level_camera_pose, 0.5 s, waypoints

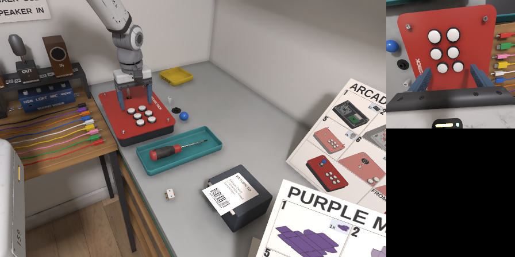R -171 467 697, 1 100 1, -88 1 -48, 86. Base. Camera 554, 4 63 77, 100 -6 0
R457617424501600501412501452086 B500500500

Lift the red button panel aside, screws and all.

R458624425
